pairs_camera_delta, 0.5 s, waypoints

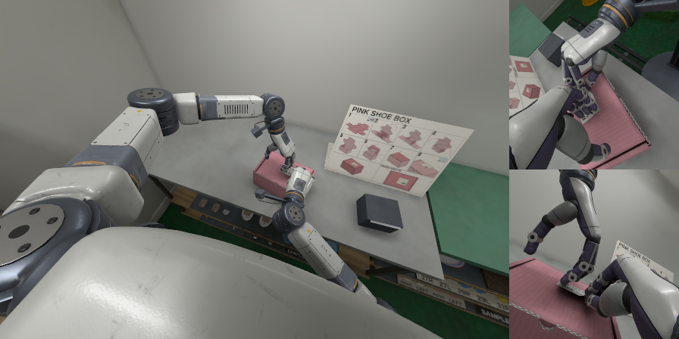R 154 21 655, 15 -8 99, 42 -90 -14, 0, tips 15 40 124, 21 50 126, 5 50 125, -13 47 122, -27 49 109. L 82 -29 670, -23 51 83, -81 -57 12, 60, tips 15 -10 124, 21 -84 125, 4 -84 125, -12 -85 121, -27 -87 109. Base. Head 21 56. Camera 1534, 0 -56 -83

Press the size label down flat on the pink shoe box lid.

R: position x=+0 y=+1 z=+1 rotation rx=-1.1 ry=-0.6 rz=+0.4 grip=+1 thumb thumb_x=+1 thumb_y=+19 thumb_z=-7 index index_x=-1 index_y=-11 index_z=-4 middle middle_x=+0 middle_y=-8 middle_z=-4 ring ring_x=+0 ring_y=+0 ring_z=+0 little little_x=+0 little_y=+0 little_z=+0 | L: position x=+1 y=+13 z=+18 rotation rx=+0.1 ry=-0.1 rz=+0.2 grip=+1 thumb thumb_x=+0 thumb_y=+0 thumb_z=+0 index index_x=+0 index_y=+0 index_z=+0 middle middle_x=+0 middle_y=+0 middle_z=+0 ring ring_x=+0 ring_y=+0 ring_z=+0 little little_x=+0 little_y=+0 little_z=+1 | base forward=+0 left=+0 turn_left=+0.0
